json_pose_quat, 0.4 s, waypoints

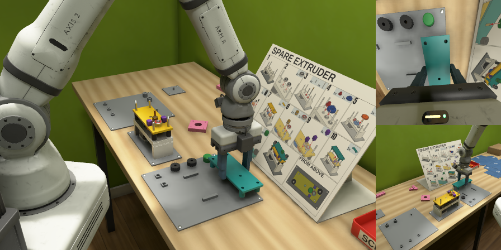R 268 -397 37, 0 0 -100, 59 -81 1, 57. Base. Camera -485 -404 568, 87 14 -48, 16 -99 0
{"arm": {"position": [0.268, -0.397, 0.037], "rotation": [0.003, 0.951, 0.309, 0.001], "gripper": 0.057}, "base": [0.000, 0.000, 0.000]}

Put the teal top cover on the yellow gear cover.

{"arm": {"position": [0.277, -0.379, 0.147], "gripper": 0.047}}
